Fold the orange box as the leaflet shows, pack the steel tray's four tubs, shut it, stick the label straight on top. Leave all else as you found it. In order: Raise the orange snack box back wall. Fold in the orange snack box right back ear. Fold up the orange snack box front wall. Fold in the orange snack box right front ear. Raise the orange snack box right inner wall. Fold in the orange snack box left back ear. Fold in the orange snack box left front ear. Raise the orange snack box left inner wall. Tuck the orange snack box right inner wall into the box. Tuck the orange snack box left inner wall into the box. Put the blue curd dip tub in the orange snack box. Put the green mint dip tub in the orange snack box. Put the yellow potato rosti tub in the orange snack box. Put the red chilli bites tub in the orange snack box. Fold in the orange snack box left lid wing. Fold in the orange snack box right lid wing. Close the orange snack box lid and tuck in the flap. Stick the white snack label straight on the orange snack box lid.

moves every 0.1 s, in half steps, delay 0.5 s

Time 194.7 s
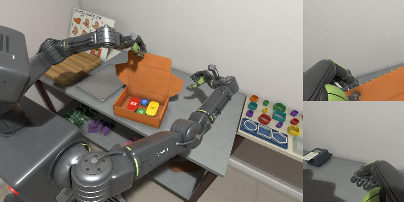C545 R560641424435570530532489594060t515510624i521584625m504585625r487585622l472587609e536625331 L494611430542589517470532410000t518455620i524443625m505444623r487445622l472443609e396604417

L497512501
L497512501
hold
Lt500475487m500508497r501504498l501501500
hold
R493500501
R476506509
R457514515
R450516517
R452514513500498500500
R458510496500494500500
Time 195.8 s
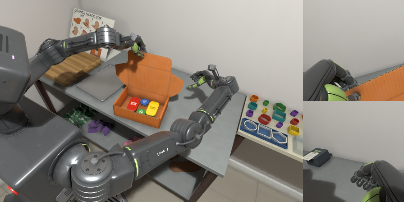C545 R560641424435570530532489594060t515510624i521584625m504585625r487585622l472587609e536624331 L494611430543589517469532410000t518454621i522443625m504444624r488445622l473443609e396605417

R461506480500492500500
R468500465500488500500 Lt500476486i498524488m501509495r500504499l502502499
R466496460500484500500t501499500e512516470
R462494463500482500500
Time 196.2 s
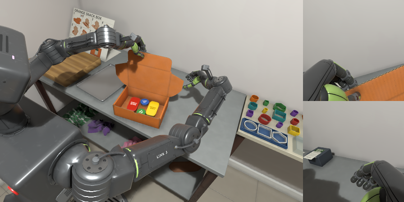C545 R553643427435570530532489594060t515510624i521584625m504585625r487585622l472587609e535631330 L494611430543589517469532410000t518454621i522443625m504444624r488445622l473443609e396605417

R456494471500482500500t501497500
R449492481500484500500t502495500
R446492488500488500500t502504500i500495500m500495500r500495500l500494500 Lt499476487r501505498l501501499
R446492493
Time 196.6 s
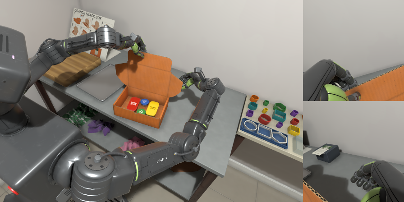C545 R545645424434570526526489596059t514511624i521584625m504585625r487585622l472587609e536637325 L494611430543589517469532410000t517454621i521443625m504444624r488445622l473443609e396605417

R453492496i500495500m500495500r500495500l500495500
R466492502t504504501i500495500m500495500r500495500l500496500
R476494504t504505500i500497500m500498500r500495500l500496500
R481496507t505519497i500490498m500495499
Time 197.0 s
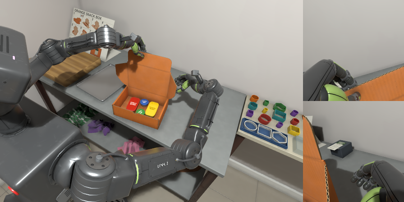C545 R537645417432571518514489598057t512512624i521584625m504585625r487585622l472587609e537640321 L494611430543589517469532410000t517455621i521443625m505444623r487445622l473443609e396605417

R482494509t505525495i500487498m500494499r500496500l500497500
R484494510m500494499r500496500l500497500
R485494508t503512497i500492499m500494499r500494500l500495500 Lt499477487l500500501
R487494509t502509498i500491498m500494499r500493500l500493500
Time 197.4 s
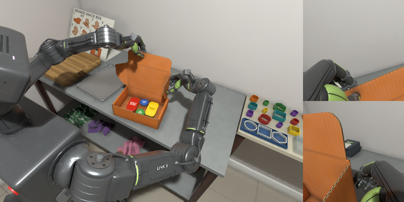C545 R528644416431571516511489599049t511516624i521579625m504579625r487580622l473581609e537643319 L494611430543589517469532410000t517455621i521443625m505444623r488445622l473442609e396605417

R487492509t502508498i500490498m500495500r500494500l500493500
R488492507t502509498i500490498m500496500r500495500l500495500 Li499524487l500502499
R488492507t503511497i500491498m500497500l500497500
R487492509t502508498i500493499
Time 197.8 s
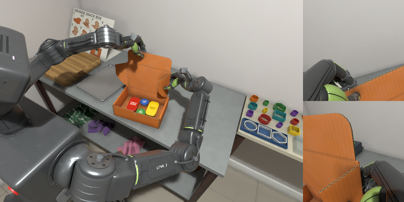C545 R525643418431571516511489599023t514533622i521569624m504572624r487574622l473576609e536643320 L494611431543589517469532410000t517455621i521443625m505444623r488445622l473442609e396605417

R487492509t502511496i500491498m500496499r500497500l500497500
R490494507t501508497i500493498
R493496506t502514495i500489497m500495499r500496500l500496500
R494494508i500489496
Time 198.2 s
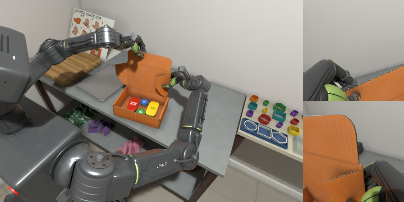C545 R523643419431571516512489599014t514536621i521564624m504566624r487567622l473569609e535643321 L494611431543589517469532410000t517455621i521443625m505444623r488445622l473442610e396605417

R494494508t503517494i500487496m500496500r500497500l500497500
R491494509t503518492i499486495m500496500r500497500l500497500
Rt502512495i500491497m500498500r500499500l500499500
Rt501503499i500498499m500500499r500501500l500501500
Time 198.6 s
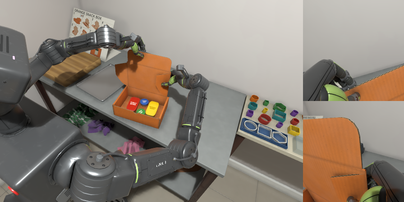C545 R522642421431571516512490599006t514540621i521560624m504562623r487563622l473565609e535643323 L494611430543589517469532410000t516455621i520443624m505444623r488446622l472443609e396605417

R493496501t501500500i501500500m500501499r500502500l500502500
R494496499t500498500i500502500m500503500r500504500l500504500 Lt500478488i500525487m500509495r500503499l501500500
R497498496t501501500i500499500m500501500r500501500l500501500
R502500496t501499499i500501499m500503500r500503500l500503500
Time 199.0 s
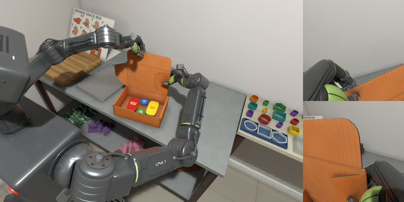C545 R522642422431571516512490599003t514541621i521560624m504558623r487559622l473561609e535642324 L494611431542589517470532410000t516455621i520443624m505444623r488446622l473443609e396605417

R502502496t501492501i500507500m500508501r500511500l500510500
R505502494t501486501i500511500m500511501r500510500
R510502489t501483502i500511501m500509502r500509500l500509500
R510502487t502483501m500507502r500506500l500506500
